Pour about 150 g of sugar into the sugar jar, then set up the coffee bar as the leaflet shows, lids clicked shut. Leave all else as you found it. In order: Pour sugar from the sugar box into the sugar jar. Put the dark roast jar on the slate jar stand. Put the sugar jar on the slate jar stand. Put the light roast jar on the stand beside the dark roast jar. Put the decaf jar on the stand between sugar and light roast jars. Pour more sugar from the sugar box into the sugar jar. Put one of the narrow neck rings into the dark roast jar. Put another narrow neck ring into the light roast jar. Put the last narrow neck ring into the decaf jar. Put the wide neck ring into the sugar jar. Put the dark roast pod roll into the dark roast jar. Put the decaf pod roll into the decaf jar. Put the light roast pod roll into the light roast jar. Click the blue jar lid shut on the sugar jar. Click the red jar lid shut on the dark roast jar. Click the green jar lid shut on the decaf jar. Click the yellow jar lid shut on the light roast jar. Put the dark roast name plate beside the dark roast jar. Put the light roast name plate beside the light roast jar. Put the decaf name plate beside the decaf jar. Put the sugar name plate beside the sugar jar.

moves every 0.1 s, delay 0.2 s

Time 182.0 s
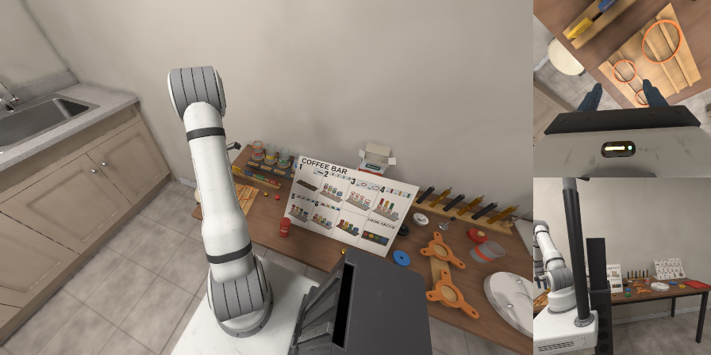C547 R452668406500600501559500419073e468543345 E434547

hold
hold
hold
hold
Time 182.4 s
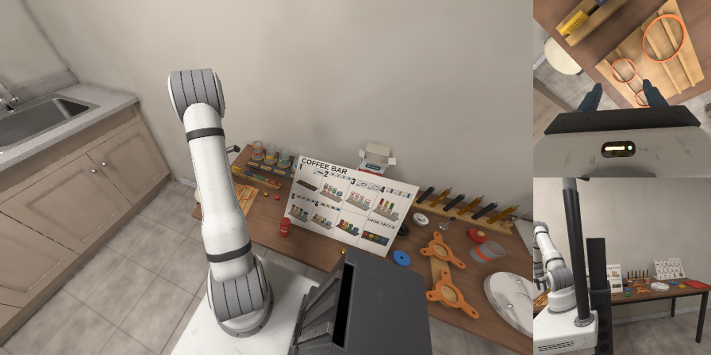C547 R451671406500600500559500419073e467544346 E434547

R504511500
R507522501
R506526501
R503524500
R502521499
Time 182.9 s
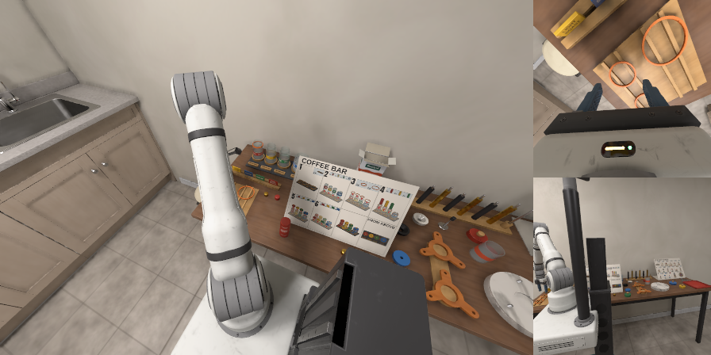C547 R452675406500600500559500419073e468546348 E434547

R501517500
R500510500
R500503500
hold
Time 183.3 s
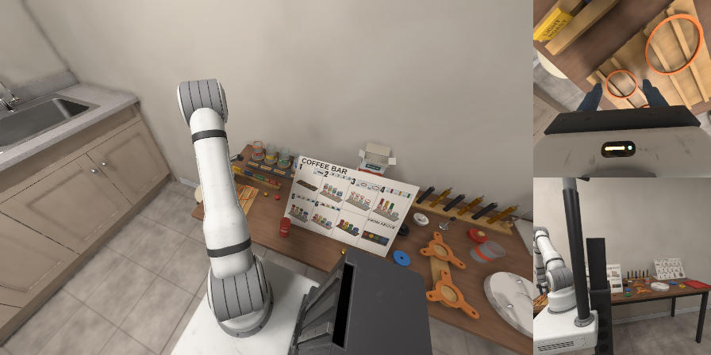C547 R453685406500600500559500419073e467551353 E434547

R500499500500500500460
R500500500500500500460
R500500500500500500460
R500500500500500500460
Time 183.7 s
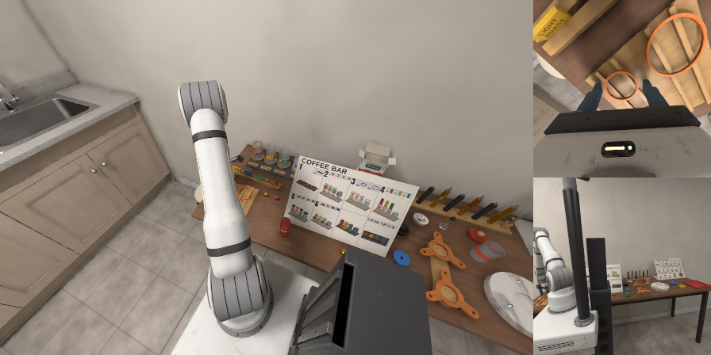C547 R453685406500600500559500419073e467552353 E434547

R500500500500500500460
R500500500500500500490
R500500500500500500490
R500500500500500500490
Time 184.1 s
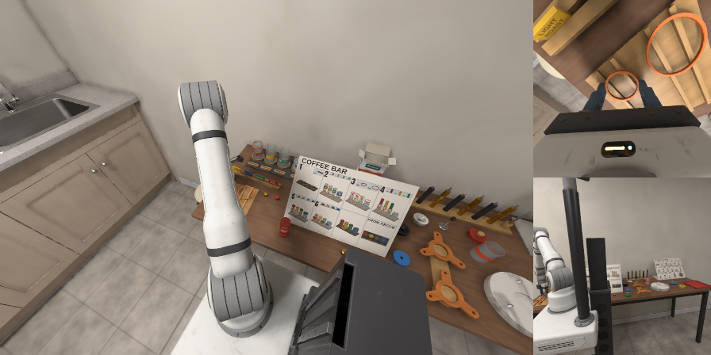C547 R453685406500600500559500420059e467552353 E434547

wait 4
R502489501
R504477504
R512468511500502500500
R520467519500503500500
R527472525500504500500
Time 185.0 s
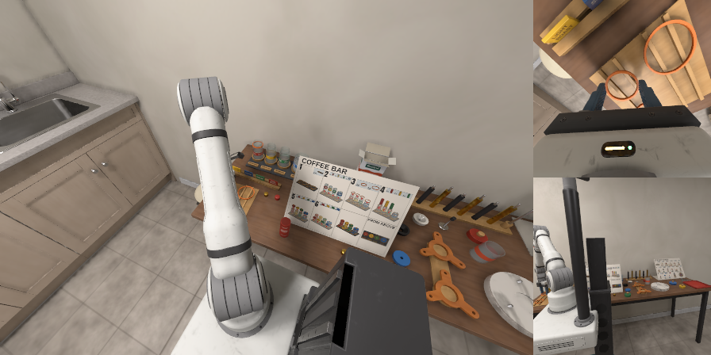C547 R455679407500600500559500419059e468549351 E434547

R532477530500504500500
R534480532500505500500
R535480532500505500500
R535480532500505500500
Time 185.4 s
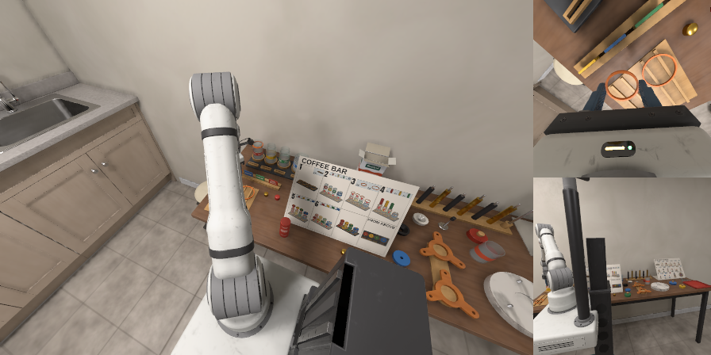C547 R467667418500600500554500416059e475547350 E434547

R534480532500504500500
R534481532501504499500
R534480532501505499500
R535480532500505500500
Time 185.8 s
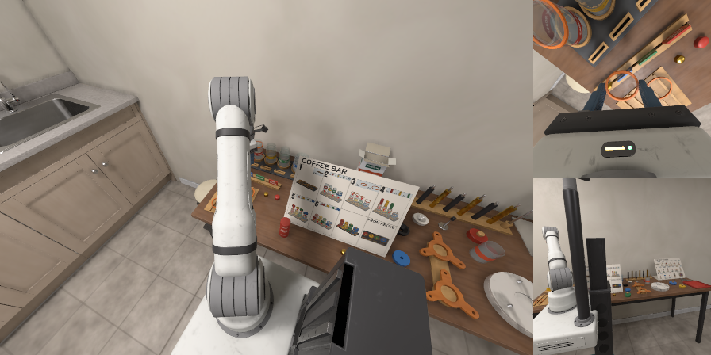C547 R482658432499600499548500412059e483550354 E434547

R535481532500505500500
R534482532500505500500
R533485531501504500500
R529499526501503500500
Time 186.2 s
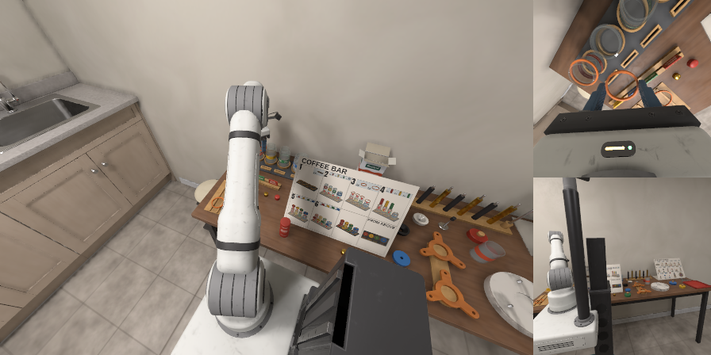C547 R497650446500600500541500409059e490556359 E434547

R522513520500503499500
R512519512
R504517505
R500509500501500500500
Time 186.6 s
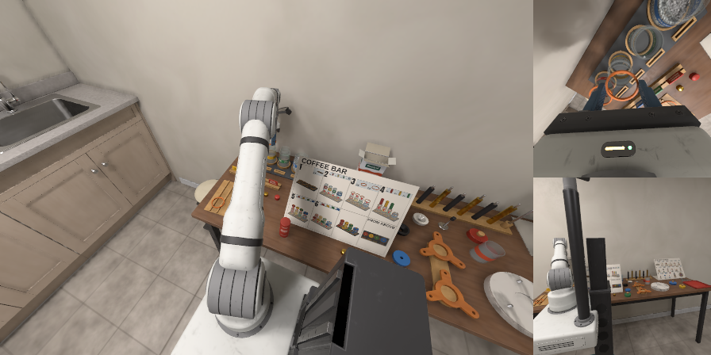C547 R508651456500600499537499407059e497568366 E434547

hold
R500500500
hold
hold
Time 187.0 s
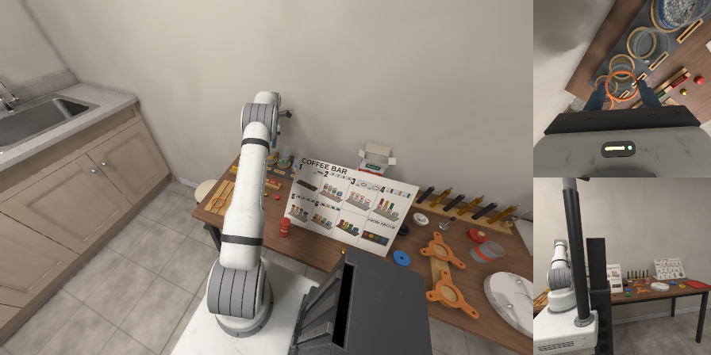C547 R508654456500600500536500407059e497571368 E434547

R500501500
R501503500
R501504501
R500504500
R500503500
R500503500
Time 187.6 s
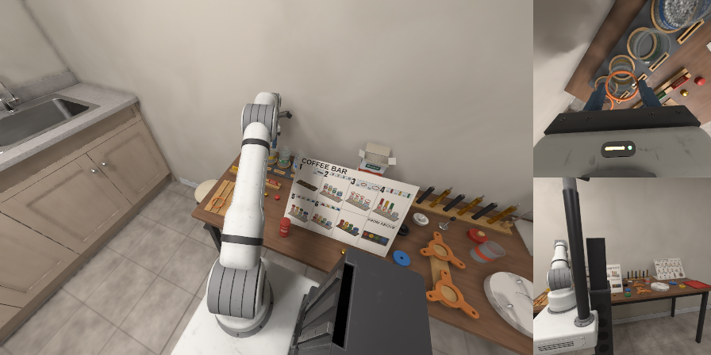C547 R509655457500600500536500407059e497572368 E434547

R500503500
R500503500
R500506500
R500509499
